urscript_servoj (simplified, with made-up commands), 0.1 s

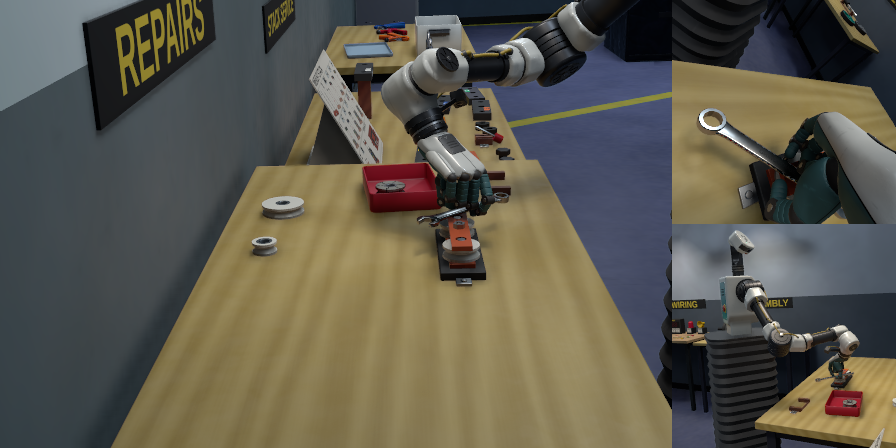R joints 3 48 95 85 -93 -84, 348 -378 41, 0 0 -100, 0 100 0, 15, tips 18 26 107, 17 67 108, 6 44 68, -10 41 60, -21 39 54. Torso joints 441. Base. Camera 1422 557 534, -61 -72 -33, -75 66 -4
servoj([0.0524, 0.8329, 1.6520, 1.4830, -1.6152, -1.4581])
rq_move(216)
set_thumb([0.018, 0.026, 0.107])
set_index([0.017, 0.067, 0.108])
set_middle([0.006, 0.044, 0.068])
set_ring([-0.010, 0.041, 0.060])
set_little([-0.021, 0.039, 0.054])
set_torso([0.441])
set_base([0.000, 0.000, 0.0000])

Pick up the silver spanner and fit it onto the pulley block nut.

servoj([0.0530, 0.8262, 1.6472, 1.4762, -1.6158, -1.4627])
rq_move(217)
set_index([0.017, 0.068, 0.107])
set_middle([0.006, 0.044, 0.074])
set_ring([-0.010, 0.041, 0.063])
set_little([-0.021, 0.039, 0.056])
set_base([0.000, 0.000, -0.0001])
